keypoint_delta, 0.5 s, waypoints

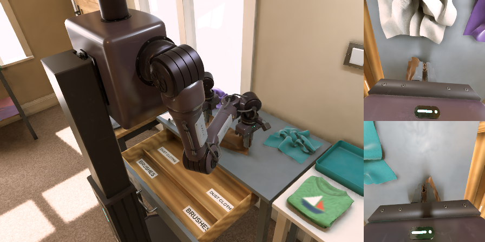R 205 767 842, 0 100 1, -79 1 -61, 9. L 53 767 1041, 1 100 0, 79 -1 61, 8. Base. Camera 1613, -6 59 80, 100 10 0

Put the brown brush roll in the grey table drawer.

R500484500497500497504500503 L500484499496501498503501503 B500500500
